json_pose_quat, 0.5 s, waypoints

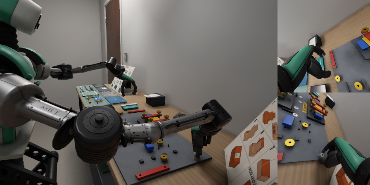R 637 -297 42, 2 1 -100, 49 87 2, 11, tips 15 28 124, 15 65 125, 6 44 74, -10 40 66, -21 39 60. L 579 259 147, 1 0 -100, -98 -18 -1, 62, tips 15 -8 124, 24 -85 125, 6 -85 125, -10 -40 66, -21 -39 60. Base. Camera 212 -714 400, 40 89 -23, 91 -41 1
{"right": {"position": [0.637, -0.297, 0.042], "rotation": [0.007, 0.253, 0.967, 0.008], "gripper": 0.011, "thumb": [0.015, 0.028, 0.124], "index": [0.015, 0.065, 0.125], "middle": [0.006, 0.044, 0.074], "ring": [-0.010, 0.040, 0.066], "little": [-0.021, 0.039, 0.060]}, "left": {"position": [0.579, 0.259, 0.147], "rotation": [0.004, -0.768, 0.640, -0.006], "gripper": 0.062, "thumb": [0.015, -0.008, 0.124], "index": [0.024, -0.085, 0.125], "middle": [0.006, -0.085, 0.125], "ring": [-0.010, -0.040, 0.066], "little": [-0.021, -0.039, 0.060]}, "base": [0.000, 0.000, 0.000]}

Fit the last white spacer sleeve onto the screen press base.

{"right": {"position": [0.637, -0.297, 0.036], "rotation": [0.008, 0.253, 0.967, 0.008], "gripper": 0.000, "thumb": [0.015, 0.036, 0.124], "index": [0.016, 0.056, 0.126]}, "left": {"rotation": [0.005, -0.769, 0.640, -0.005], "ring": [-0.010, -0.040, 0.065], "little": [-0.022, -0.039, 0.059]}}
